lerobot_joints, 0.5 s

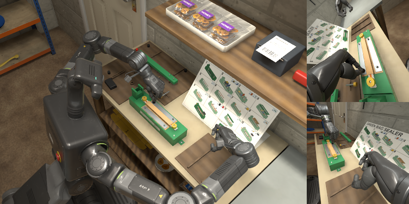R joints 119 65 -101 76 148 -76 -36, 525 -304 948, -28 44 -85, 64 75 18, 21, tips 16 22 106, 17 72 108, 6 43 74, -10 40 66, -22 39 59. L joints 107 44 -82 116 92 -62 9, 459 53 893, 1 0 -100, -42 91 -1, 0, tips 15 -38 125, 17 -48 124, 6 -44 65, -9 -41 58, -21 -39 53. Torso joints 151. Base. Camera -14 -746 2000, 32 55 -77, 86 -51 0
{"right_j1.pos": 118.9, "right_j2.pos": 64.6, "right_j3.pos": -101.4, "right_j4.pos": 75.6, "right_j5.pos": 147.8, "right_j6.pos": -75.6, "right_j7.pos": -35.9, "right_grip.pos": 21, "right_thumb_x.pos": 16.4, "right_thumb_y.pos": 22.1, "right_thumb_z.pos": 106.2, "right_index_x.pos": 16.7, "right_index_y.pos": 72.2, "right_index_z.pos": 107.5, "right_middle_x.pos": 6.4, "right_middle_y.pos": 43.2, "right_middle_z.pos": 73.7, "right_ring_x.pos": -10.2, "right_ring_y.pos": 40.2, "right_ring_z.pos": 65.8, "right_little_x.pos": -21.7, "right_little_y.pos": 39.4, "right_little_z.pos": 59.5, "left_j1.pos": 107.0, "left_j2.pos": 43.7, "left_j3.pos": -82.1, "left_j4.pos": 116.0, "left_j5.pos": 92.1, "left_j6.pos": -61.6, "left_j7.pos": 8.7, "left_grip.pos": 0, "left_thumb_x.pos": 14.9, "left_thumb_y.pos": -37.9, "left_thumb_z.pos": 124.6, "left_index_x.pos": 17.1, "left_index_y.pos": -47.9, "left_index_z.pos": 124.5, "left_middle_x.pos": 6.5, "left_middle_y.pos": -43.7, "left_middle_z.pos": 65.3, "left_ring_x.pos": -9.4, "left_ring_y.pos": -40.6, "left_ring_z.pos": 57.9, "left_little_x.pos": -21.0, "left_little_y.pos": -39.4, "left_little_z.pos": 52.6, "t1.pos": 150.9, "forward.pos": 0.0, "left.pos": 0.0, "turn_left.pos": 0.0}

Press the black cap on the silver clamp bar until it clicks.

{"right_j1.pos": 118.9, "right_j2.pos": 64.7, "right_j3.pos": -101.4, "right_j4.pos": 75.7, "right_j5.pos": 147.8, "right_j6.pos": -75.6, "right_j7.pos": -35.9, "right_grip.pos": 21, "right_thumb_x.pos": 16.4, "right_thumb_y.pos": 22.1, "right_thumb_z.pos": 106.2, "right_index_x.pos": 16.2, "right_index_y.pos": 71.8, "right_index_z.pos": 107.4, "right_middle_x.pos": 6.4, "right_middle_y.pos": 43.8, "right_middle_z.pos": 73.1, "right_ring_x.pos": -10.2, "right_ring_y.pos": 40.2, "right_ring_z.pos": 65.9, "right_little_x.pos": -21.5, "right_little_y.pos": 39.5, "right_little_z.pos": 59.5, "left_j1.pos": 107.6, "left_j2.pos": 43.7, "left_j3.pos": -81.3, "left_j4.pos": 115.6, "left_j5.pos": 93.8, "left_j6.pos": -62.5, "left_j7.pos": 8.5, "left_grip.pos": 0, "left_thumb_x.pos": 15.6, "left_thumb_y.pos": -40.7, "left_thumb_z.pos": 122.5, "left_index_x.pos": 17.1, "left_index_y.pos": -49.7, "left_index_z.pos": 124.1, "left_middle_x.pos": 6.5, "left_middle_y.pos": -44.2, "left_middle_z.pos": 66.7, "left_ring_x.pos": -9.8, "left_ring_y.pos": -40.8, "left_ring_z.pos": 59.5, "left_little_x.pos": -21.3, "left_little_y.pos": -39.9, "left_little_z.pos": 53.5, "t1.pos": 151.0, "forward.pos": -0.3, "left.pos": 0.1, "turn_left.pos": 0.0}
